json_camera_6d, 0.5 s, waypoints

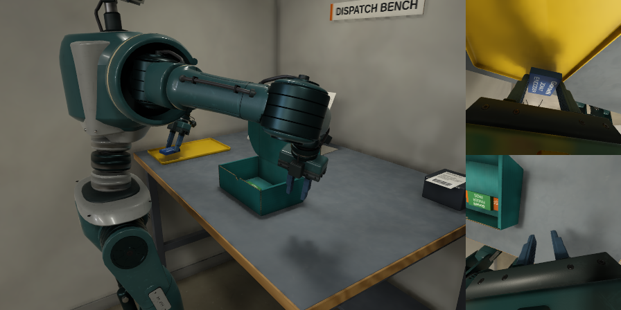R 168 96 909, -4 82 57, 83 35 -44, 31. L -268 -33 1538, -31 95 0, 67 22 -71, 54. Base. Camera 519, -3 -94 -33
{"right": {"position": [0.168, 0.096, 0.909], "rotation": [0.563, -0.456, 0.690, 0.826, 0.348, -0.444], "gripper": 0.031}, "left": {"position": [-0.268, -0.033, 1.538], "rotation": [0.677, 0.221, 0.702, 0.665, 0.224, -0.712], "gripper": 0.054}, "base": [0.000, 0.000, 0.000]}

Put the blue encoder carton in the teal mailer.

{"right": {"position": [0.168, 0.096, 0.909], "rotation": [0.563, -0.456, 0.690, 0.826, 0.348, -0.444], "gripper": 0.031}, "left": {"position": [-0.243, -0.043, 1.512], "rotation": [0.898, 0.436, 0.063, -0.095, 0.331, -0.939], "gripper": 0.044}, "base": [0.000, 0.000, 0.000]}
